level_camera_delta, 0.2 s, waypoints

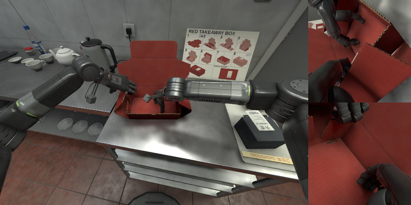R 26 459 404, 0 100 0, -34 0 94, 58, tips 15 12 124, 21 86 125, 4 84 125, -12 86 122, -28 88 109. L -164 398 447, -19 85 49, -98 -16 -9, 74, tips 15 7 124, 23 -80 104, 4 -82 109, -13 -78 106, -26 -32 62. Base. Head 0 38. Camera 1276, 0 73 69, 100 0 0

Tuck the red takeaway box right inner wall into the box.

R501510498499500500502t501497500i500499500m500500500r500500500l500500500 L498505501492499503501t500500500i500499500m501498502r500500500l500500500 B500500500
